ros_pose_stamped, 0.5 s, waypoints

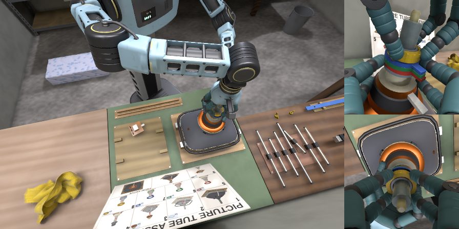R 571 -108 235, 0 0 -100, -69 -72 0, 20, tips 19 -18 129, 19 18 130, -19 18 129, -19 -19 130. L 565 -103 193, 43 -90 -7, -87 -43 23, 40, tips 18 28 129, 19 -28 131, -19 -49 131, -19 29 131. Base. Camera 657 -395 723, -33 29 -90, 68 74 -2
right_pose: {position: {x: 0.5709, y: -0.1081, z: 0.2349}, orientation: {x: -0.927, y: 0.374, z: 0.000, w: 0.000}}
right_gripper: {position: 0.0199}
right_thumb: {thumb_x: 0.0193, thumb_y: -0.0181, thumb_z: 0.1294}
right_index: {index_x: 0.0186, index_y: 0.0180, index_z: 0.1295}
right_middle: {middle_x: -0.0186, middle_y: 0.0176, middle_z: 0.1293}
right_ring: {ring_x: -0.0186, ring_y: -0.0189, ring_z: 0.1296}
left_pose: {position: {x: 0.5646, y: -0.1029, z: 0.1932}, orientation: {x: 0.659, y: -0.315, z: 0.530, w: 0.431}}
left_gripper: {position: 0.0401}
left_thumb: {thumb_x: 0.0182, thumb_y: 0.0281, thumb_z: 0.1293}
left_index: {index_x: 0.0186, index_y: -0.0283, index_z: 0.1307}
left_middle: {middle_x: -0.0186, middle_y: -0.0491, middle_z: 0.1309}
left_ring: {ring_x: -0.0186, ring_y: 0.0289, ring_z: 0.1306}
base: {forward: 0.0000, left: 0.0000, turn_left: 0.000}

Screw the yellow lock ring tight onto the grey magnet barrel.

right_pose: {position: {x: 0.5714, y: -0.1089, z: 0.2281}, orientation: {x: -0.781, y: 0.624, z: 0.000, w: 0.001}}
right_gripper: {position: 0.0052}
right_thumb: {thumb_x: 0.0182, thumb_y: -0.0009, thumb_z: 0.1224}
right_index: {index_x: 0.0186, index_y: -0.0086, index_z: 0.1166}
right_middle: {middle_x: -0.0186, middle_y: -0.0097, middle_z: 0.1163}
right_ring: {ring_x: -0.0186, ring_y: 0.0081, ring_z: 0.1166}
left_pose: {position: {x: 0.5639, y: -0.1035, z: 0.1910}, orientation: {x: 0.662, y: -0.308, z: 0.525, w: 0.437}}
left_gripper: {position: 0.0248}
left_thumb: {thumb_x: 0.0181, thumb_y: 0.0058, thumb_z: 0.1225}
left_index: {index_x: 0.0186, index_y: 0.0087, index_z: 0.1141}
left_middle: {middle_x: -0.0186, middle_y: -0.0004, middle_z: 0.1199}
left_ring: {ring_x: -0.0186, ring_y: -0.0091, ring_z: 0.1136}
